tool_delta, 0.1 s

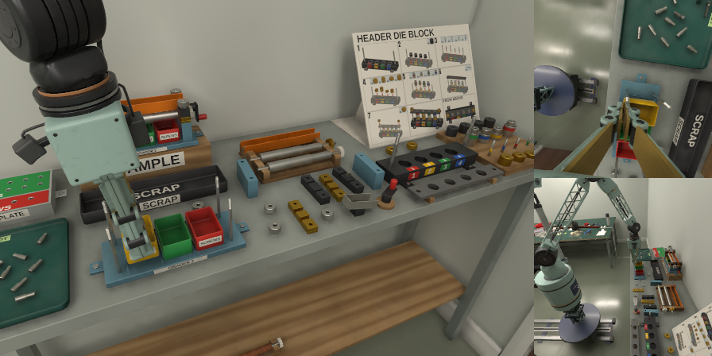R -188 407 417, 10 99 4, -41 1 91, 1. Base. Camera 472, 2 56 83, 100 -3 0

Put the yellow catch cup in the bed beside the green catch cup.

R502500510499500500499 B500500500
